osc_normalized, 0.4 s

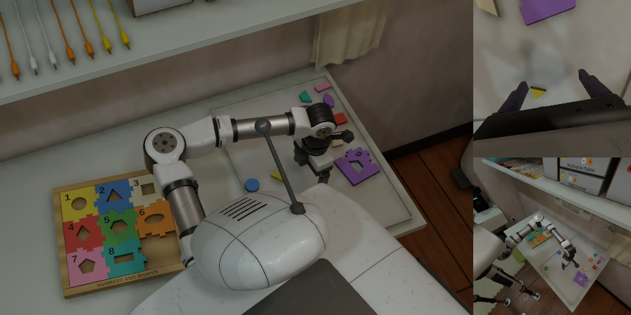R 465 -422 63, 1 0 -100, -99 16 -1, 100. Base. Camera -118 264 1426, 45 -34 -83, -60 -80 1

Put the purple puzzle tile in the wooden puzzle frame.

[-0.177, -0.581, -0.042, -0.001, 0.007, 0.072, -0.81, 0.000, 0.000, 0.000]
